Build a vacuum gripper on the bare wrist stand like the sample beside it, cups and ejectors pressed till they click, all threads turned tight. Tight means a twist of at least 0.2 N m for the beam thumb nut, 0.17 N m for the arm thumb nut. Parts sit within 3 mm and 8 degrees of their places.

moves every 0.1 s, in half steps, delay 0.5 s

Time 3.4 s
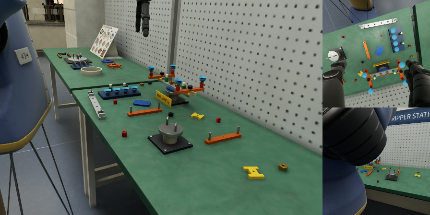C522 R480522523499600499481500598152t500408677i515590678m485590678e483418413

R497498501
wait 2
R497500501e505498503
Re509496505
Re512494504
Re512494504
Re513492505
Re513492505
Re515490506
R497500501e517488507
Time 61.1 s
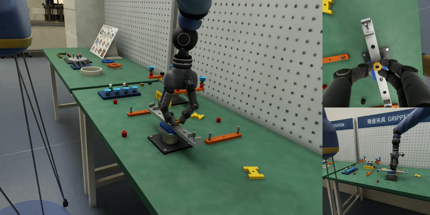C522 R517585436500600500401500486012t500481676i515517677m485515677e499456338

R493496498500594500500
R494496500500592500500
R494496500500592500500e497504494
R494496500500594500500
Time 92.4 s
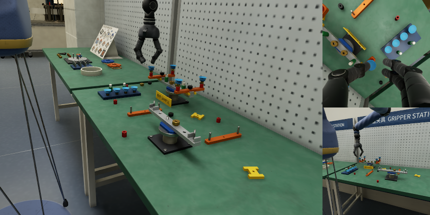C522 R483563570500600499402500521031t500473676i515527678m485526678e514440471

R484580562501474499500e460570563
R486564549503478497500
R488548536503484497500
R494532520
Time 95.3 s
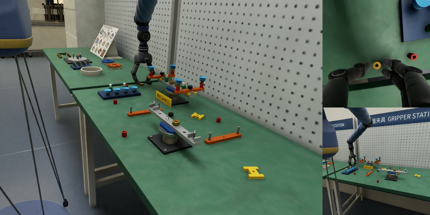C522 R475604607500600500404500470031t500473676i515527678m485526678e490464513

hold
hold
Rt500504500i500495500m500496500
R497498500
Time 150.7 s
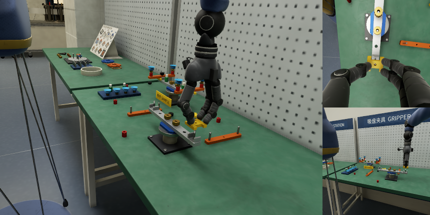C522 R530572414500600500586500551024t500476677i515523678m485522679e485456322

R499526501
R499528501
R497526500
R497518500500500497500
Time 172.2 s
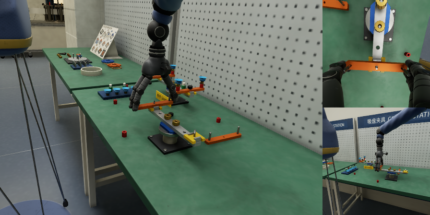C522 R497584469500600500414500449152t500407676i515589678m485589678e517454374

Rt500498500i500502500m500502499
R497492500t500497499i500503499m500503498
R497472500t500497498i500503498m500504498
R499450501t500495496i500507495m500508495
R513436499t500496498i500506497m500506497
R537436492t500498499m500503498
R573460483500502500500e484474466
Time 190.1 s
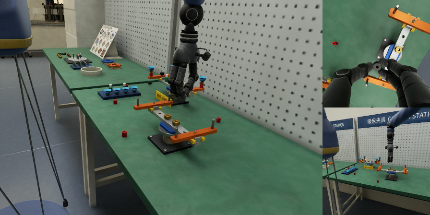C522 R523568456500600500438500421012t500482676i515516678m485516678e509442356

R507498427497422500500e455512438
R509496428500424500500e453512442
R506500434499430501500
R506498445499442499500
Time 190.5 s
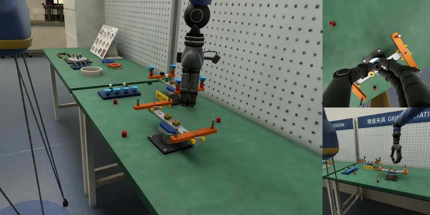C522 R526569439500600500493500400012t500482676i515516678m485516678e500443341

R502502465499460499500
R499510484
R499512499
R497510503
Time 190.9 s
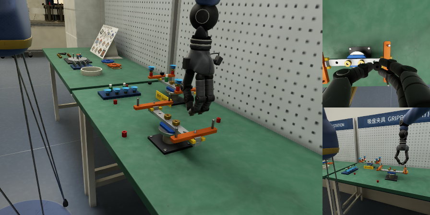C522 R528569422500600500550500413012t500482676i515516678m485516678e490445328

R497504503
R497500500
R497498500
hold
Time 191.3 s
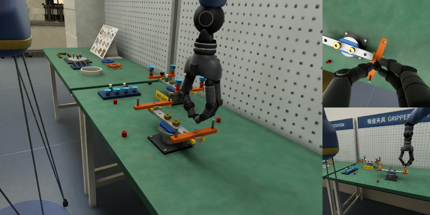C522 R529570414500600500574500432012t500482676i515516678m485516678e485448323

hold
hold
hold
hold
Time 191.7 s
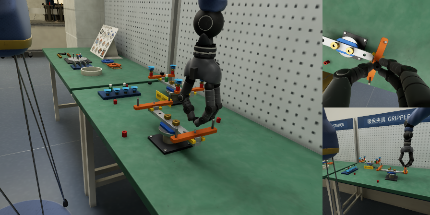C522 R529572414500600500574500432012t500482676i515516678m485516678e486448323

R497508503497500500500
R496518504494500500500
R496520504496500498500
R496518501
R497514500
R499512499
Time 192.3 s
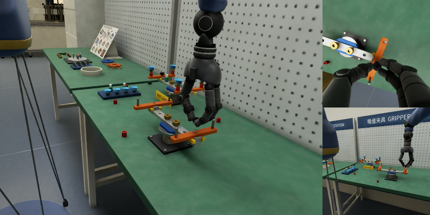C522 R530572414500600500573500432012t500482676i515516678m485516678e486448323

R497508500
R497504503
R497500503500508500500e503494503
R497500503500518500500e503496503
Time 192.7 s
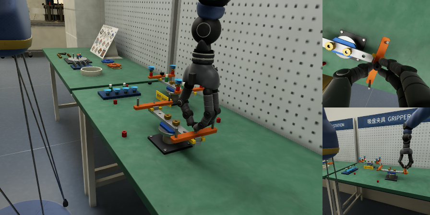C522 R529577414501600497573498432012t500482676i515516678m485516678e488449326

R499500501500538500500
R499500501500558500500m500492496
R500500503501576499500
R500500503501588499500e500502500
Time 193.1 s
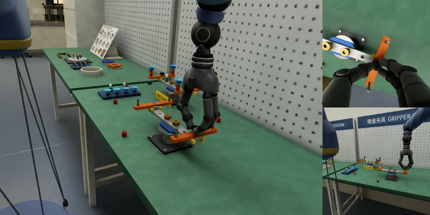C522 R529579414501600497573498432012t500482676i515516678m485516678e489449326

R499500501501596499500
R499498501500600500500
R499498501500600500500
R499500501500598500500e496506493
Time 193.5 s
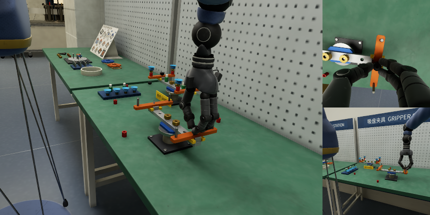C522 R529579414500600497553498415011t500482676i515516678m485516678e489449327

R499498501501600499500
R497498500501600499500
R497500500501600501500e493508493
R497498500501598501500
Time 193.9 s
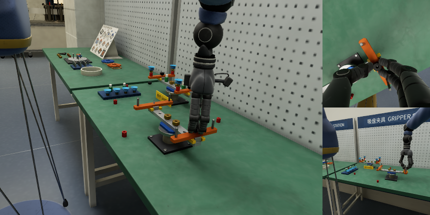C522 R530579414499600498485498401011t500482676i515516678m485516677e489450327

R497498500501596499500
R496500498501596499500m500493498e490502490
R494498500500596500500
R496498501500596500500
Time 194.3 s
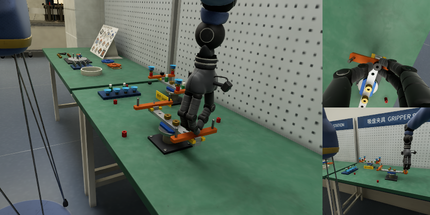C522 R530579414498600500422498437011t500482676i515516678m485516677e488452325

R496500501503596500500
R494498500503596500500
R494498500500596500500e494504494
R494500503500596500500
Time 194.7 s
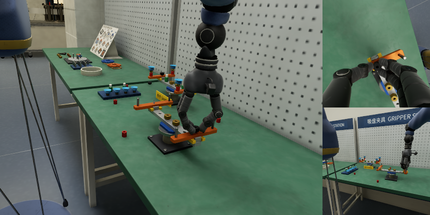C522 R530579414499600502400498505011t500482676i515516678m485515677e486452323

R494498503501596499500
R494498503501594499500e494504497
R494498503501594501500m500495499
R494498503501594501500
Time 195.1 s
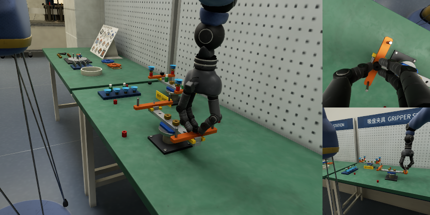C522 R530579413500600503428498569011t500481676i515516678m485515677e485454322

R494498503501594499500
R494498503501592499500
R496500504500590500500
R496498504500590500500
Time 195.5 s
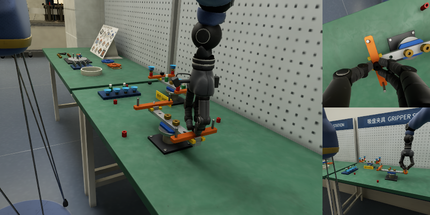C522 R530579413502600502491498600011t500481676i515515678m485515677e484455321

R496498504501592499500
R496498504501594499500
R496498504503590500500
R497498506500574500500
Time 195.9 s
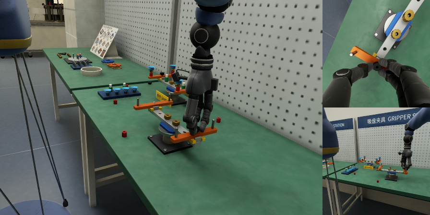C522 R530579413503600501558498582011t500481676i515515678m485515678e484456321

R498498504500552500500
R497498503500526500500
R497498503
Re503476503
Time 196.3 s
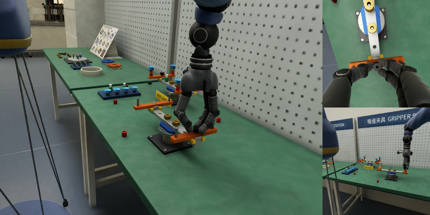C522 R529579413503600499597498526011t500481676i515515678m485515678e485457322

hold
Re501480501
hold
Rt500505498i500496499m500496499e500482500
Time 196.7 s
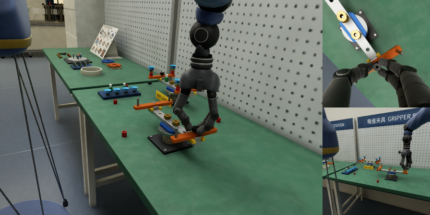C522 R529579413502600498599498486011t500481676i515515678m485515678e486458323

R499498501503496503500t500501500i500499500m500499500
R499498501504488504500t500499500i500501500m500501500
R497498500503474503500t500498500i500503500m500503500
R497496500500454500500t500497500i500504500m500504500
R497494500500430500500t500496500i500504500m500504500
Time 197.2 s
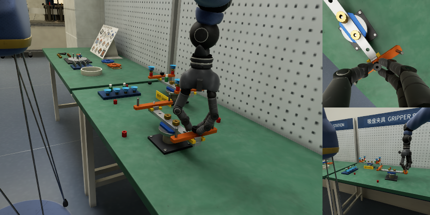C522 R529579413502600498599498486011t500482676i515515678m485515678e486457323

R497494500500412500500
R497494500500406500500t500499500i500502500m500504500
R497494500500404500500i500502500
R499494499500404500500m500502500
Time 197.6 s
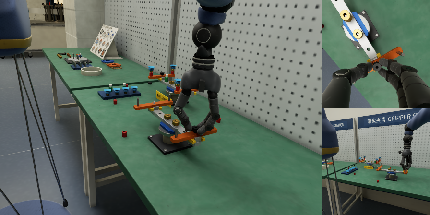C522 R529579413500600500600500496015t500480676i515517678m485517678e485458323

R500496500500404500500
R499496501499404499500
R499496501497404500500
R499496501497404500500
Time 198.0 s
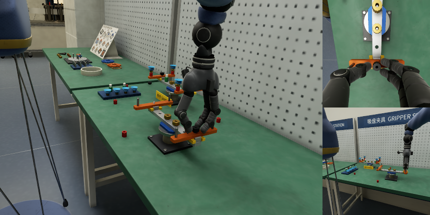C522 R529579413500600500584500554023t500476677i515521678m485521678e485458322

R499498501500404500500
R499498501500404500500
R499496501500404500500
R497496503499406499500
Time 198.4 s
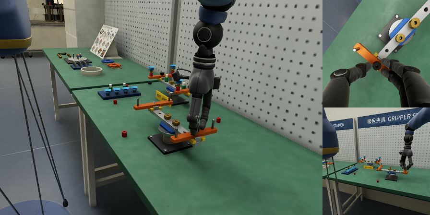C522 R530579413500600500527500596024t500476676i515522678m485523678e484458321

R497496503499406499500
R497496503499404501500
R499496501499404501500
R499496501500404500500
